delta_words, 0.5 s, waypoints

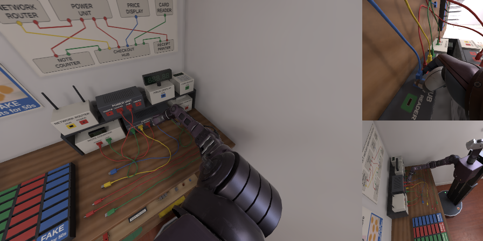R -167 575 563, -40 69 60, -81 4 -59, 6, tips 16 28 103, 13 54 106, 6 38 53, -8 36 47, -18 35 43. Base. Head -52 45. Camera 622, 0 71 71, 100 0 0

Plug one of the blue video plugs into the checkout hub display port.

R left 2 down 2 away 7 tipaway 0 close 6t500528486i507462479m500500500r500500500l501499501 B500500500 E501500
